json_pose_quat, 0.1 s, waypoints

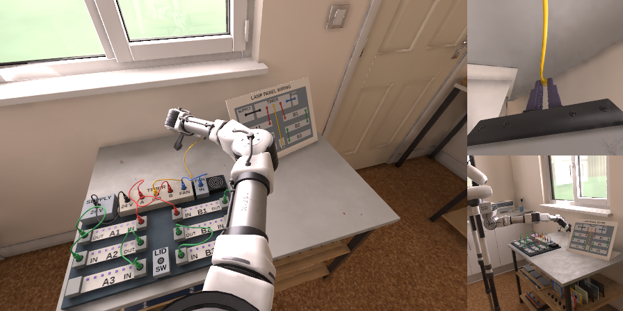R 988 -98 84, 51 -43 -75, 65 76 1, 11. Base. Camera 249 -23 654, 70 -20 -69, -28 -96 0
{"arm": {"position": [0.988, -0.098, 0.084], "rotation": [0.336, 0.323, 0.877, -0.121], "gripper": 0.011}, "base": [0.000, 0.000, 0.000]}

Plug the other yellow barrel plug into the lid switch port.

{"arm": {"position": [0.943, -0.057, 0.149], "rotation": [0.226, 0.341, 0.909, -0.085], "gripper": 0.000}}
